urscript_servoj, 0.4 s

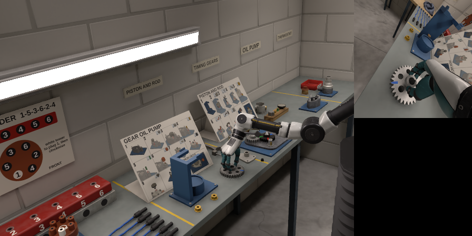R joints 43 -1 57 31 -81 -60, 610 -131 851, 0 0 -100, 49 87 0, 28, tips 15 27 124, 25 71 125, 5 70 125, -10 40 63, -21 40 56. Torso joints 390. Base. Camera 214 1222 1695, 41 -83 -38, -91 -41 -9
servoj([0.7568, -0.0128, 1.0006, 0.5455, -1.4107, -1.0510])
rq_move(181)
set_thumb([0.015, 0.027, 0.124])
set_index([0.025, 0.071, 0.125])
set_middle([0.005, 0.070, 0.125])
set_ring([-0.010, 0.040, 0.063])
set_little([-0.021, 0.040, 0.056])
set_torso([0.390])
set_base([0.000, 0.000, 0.0000])

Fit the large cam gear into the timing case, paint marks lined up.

servoj([0.7563, -0.0141, 1.0138, 0.5429, -1.4212, -1.0441])
rq_move(220)
set_thumb([0.019, 0.065, 0.107])
set_index([0.021, 0.048, 0.118])
set_middle([0.005, 0.050, 0.116])
set_ring([-0.010, 0.041, 0.058])
set_little([-0.021, 0.041, 0.053])
set_base([0.000, 0.000, 0.0002])
